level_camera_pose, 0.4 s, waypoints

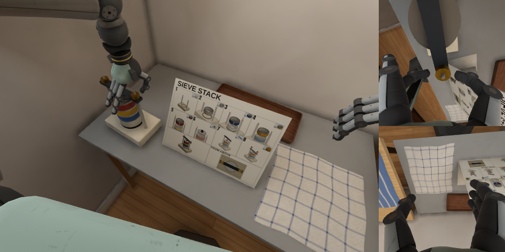R 372 295 194, 0 100 1, -88 0 47, 112, tips 0 -65 145, 23 64 147, 0 64 147, -23 64 147. L -198 447 476, 0 100 0, 75 0 67, 45, tips 0 33 130, 23 -93 137, 0 -30 130, -23 -92 138. Base. Camera 689, 0 80 61, 100 0 0
R593574298500600501412500547112t500500500i500500500m500500500r500500500 L451612369500600500575500567045t500500500i500500500m500500500r500500500 B500500500

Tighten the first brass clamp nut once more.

L448604371501600500571499571049t500501499i500494496m500497500r500490492
